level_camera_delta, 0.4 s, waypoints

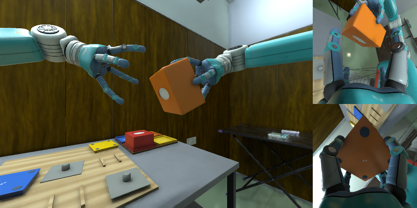R 77 -54 342, -86 44 -26, 29 1 -96, 114, tips 0 -64 124, 61 0 125, 0 64 124, -62 0 125. L -66 -75 311, 93 37 0, 37 -93 6, 126, tips 0 73 123, 73 0 123, 0 -73 123, -73 0 123. Base. Head 0 0. Camera 242, 0 0 100, 100 0 0

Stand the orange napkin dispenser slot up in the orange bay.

R485457467494519529485t500540498i443500491m499438490r558500490 L515461477505502467500t500501500i500500500m500499500r499500500 B500500500
